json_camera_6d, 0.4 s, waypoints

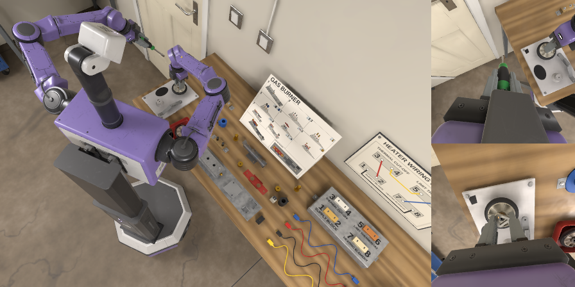R -189 -310 1462, -7 45 89, 64 70 -31, 28. L -352 -507 1394, 49 21 85, 11 95 -29, 25. Base. Camera 1250, 7 -45 -89
{"right": {"position": [-0.189, -0.310, 1.462], "rotation": [0.762, -0.553, 0.337, 0.644, 0.700, -0.308], "gripper": 0.028}, "left": {"position": [-0.352, -0.507, 1.394], "rotation": [0.865, -0.239, -0.441, 0.112, 0.949, -0.295], "gripper": 0.025}, "base": [0.000, 0.000, 0.000]}

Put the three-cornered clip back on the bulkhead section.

{"right": {"position": [-0.190, -0.305, 1.471], "rotation": [0.762, -0.553, 0.337, 0.644, 0.700, -0.309], "gripper": 0.000}, "left": {"position": [-0.352, -0.507, 1.394], "rotation": [0.865, -0.239, -0.442, 0.112, 0.949, -0.294], "gripper": 0.009}, "base": [0.000, 0.000, 0.000]}
